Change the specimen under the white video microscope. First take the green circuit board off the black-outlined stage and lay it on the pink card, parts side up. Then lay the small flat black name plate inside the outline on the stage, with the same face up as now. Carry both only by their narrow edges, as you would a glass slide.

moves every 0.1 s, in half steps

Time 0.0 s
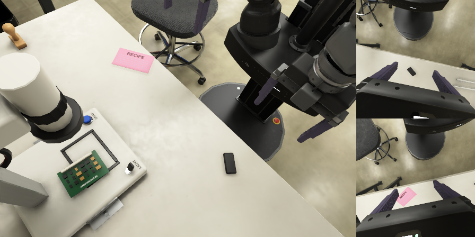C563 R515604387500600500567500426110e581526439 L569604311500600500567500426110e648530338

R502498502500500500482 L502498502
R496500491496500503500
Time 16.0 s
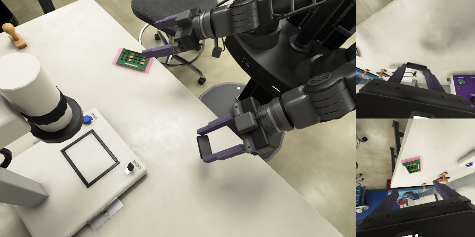C563 R493619381419554522474500403110e626557390 L525622301431571488516500401058e643532336

L398490519500484502500
L397494517500484500500
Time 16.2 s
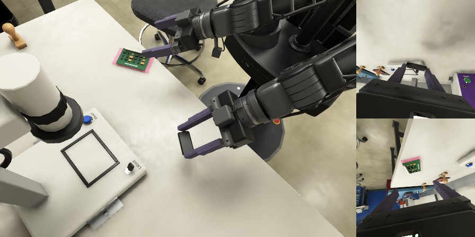C563 R493619381419554522474500403110e626557390 L513622303431571485522500402058e632532339

L397496517498484500500
L397496517498484502500
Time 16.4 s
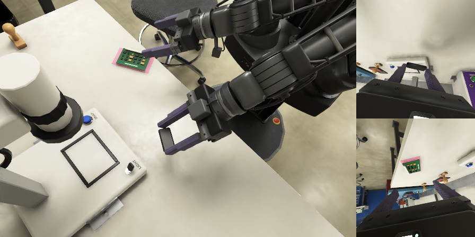C563 R493619381419554522474500403110e626557390 L502621304433571480528500404058e621534345

L397496513500484502500
L397500505500486502500
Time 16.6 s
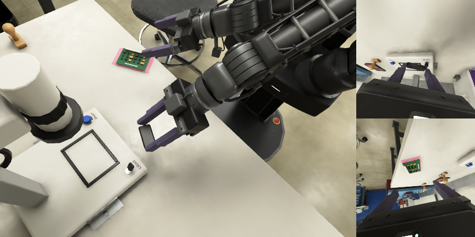C563 R493619381419554522474500403110e626557391 L490621305434571477533500406058e610539351

L396504499498488502500
L400510486e418574495
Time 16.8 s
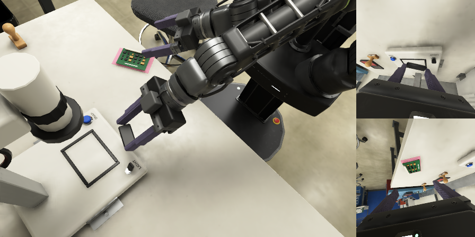C563 R493619381419554522475500403110e626557391 L478621305434571474536499407058e599546355

L403518473500496502500e423588470
L414534463
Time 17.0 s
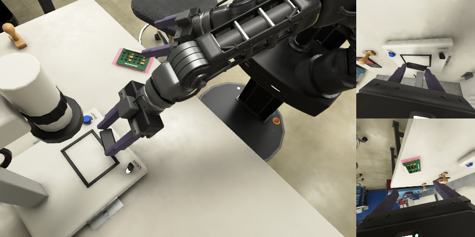C563 R493619381419554522475500403110e626557391 L468624302435571473538499407058e591555353

L425550467
L447552475
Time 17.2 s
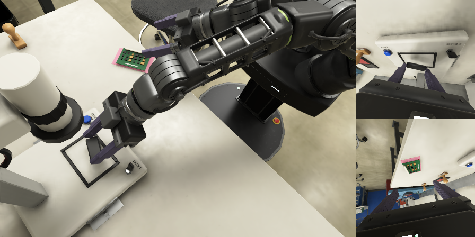C563 R493619381419554522475500403110e626557391 L460630299435571473538499407058e584567349

L471546485
L488530490
